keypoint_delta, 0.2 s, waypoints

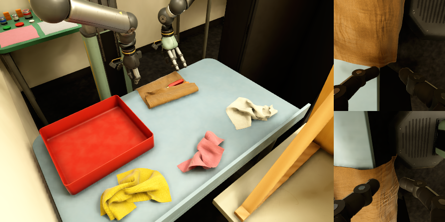R -172 665 893, 1 100 5, -60 -4 80, 26, tips 0 -23 145, 23 102 130, 0 21 146, -23 103 129. L 5 663 1029, 7 99 -8, -57 11 81, 26, tips 0 23 145, 23 -100 131, 0 -21 146, -23 -101 130. Base. Camera 714, -1 70 71, 100 2 0

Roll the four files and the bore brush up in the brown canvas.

R500499500503501497498500504t500499500i500501499m500501500r500500500 L500500500497501504503500497t500500500i500497498m500499501r500500500 B500500500
